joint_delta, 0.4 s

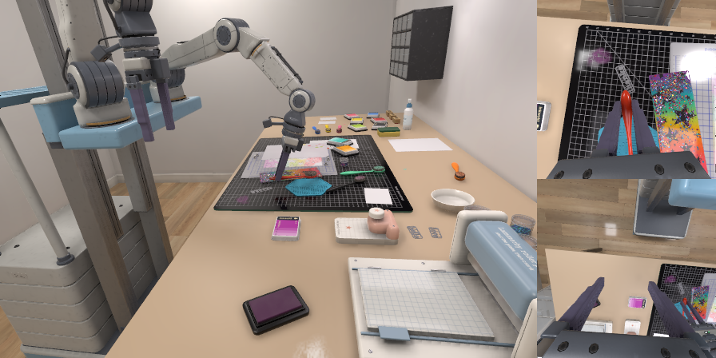R joints 33 0 133 0 46 -33, 511 -332 291, 0 0 -100, 0 100 0, 80. L joints -21 68 70 12 60 24, 701 -21 54, -34 -7 -94, -19 98 0, 18. Torso joints 762. Camera 840 -888 420, -18 90 -39, 98 16 -8

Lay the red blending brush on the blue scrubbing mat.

R500500500500500500500 L514611301458593455526
